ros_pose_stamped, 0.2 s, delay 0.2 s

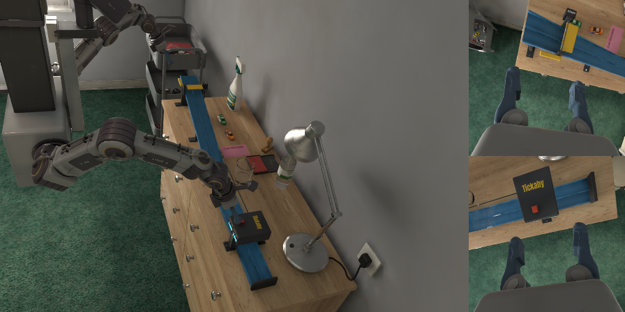R 527 -377 1041, 43 1 -90, 1 -100 -1, 72. L 498 478 1100, 50 0 -87, 1 -100 0, 72. Base. Camera 152 -1047 1912, 34 68 -65, 93 -32 16
right_pose: {position: {x: 0.5274, y: -0.3766, z: 1.0406}, orientation: {x: -0.976, y: -0.004, z: -0.219, w: 0.004}}
right_gripper: {position: 0.0716}
left_pose: {position: {x: 0.4979, y: 0.4776, z: 1.1004}, orientation: {x: 0.966, y: 0.004, z: 0.258, w: 0.001}}
left_gripper: {position: 0.0717}
base: {forward: 0.0000, left: 0.0000, turn_left: 0.000}

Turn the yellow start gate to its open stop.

finished: true
